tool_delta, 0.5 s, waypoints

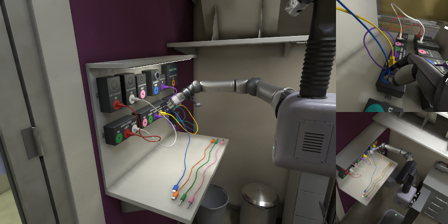R -14 311 1041, -69 67 27, -48 -15 -87, 4, tips 12 28 104, 14 51 107, 6 38 53, -8 36 47. Base. Camera 534, -1 30 96, 100 4 0

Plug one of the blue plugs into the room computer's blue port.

R500500499500500500496t503512495i502486493m500500504r500498505 B500500501
